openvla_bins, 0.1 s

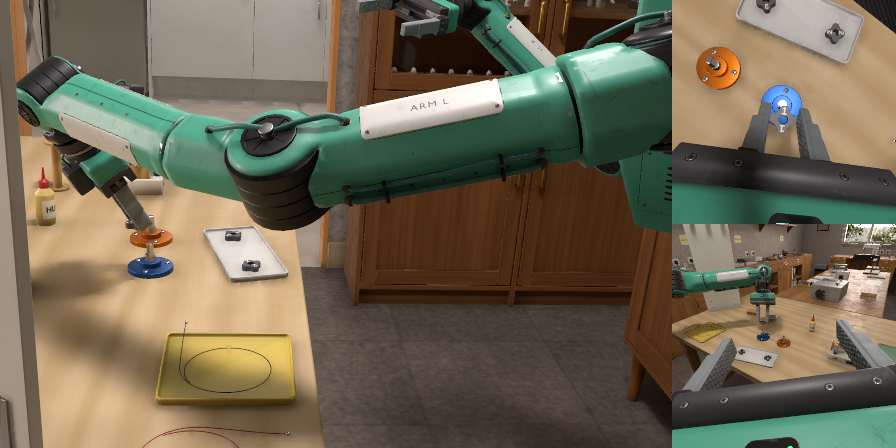R 83 -350 1513, -80 24 -55, -59 -47 65, 110. L -274 -12 1228, 38 72 58, 53 35 -77, 29. Camera 1285, 5 -93 -36

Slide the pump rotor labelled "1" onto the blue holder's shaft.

128 128 128 128 128 128 255 127 131 128 127 133 130 1
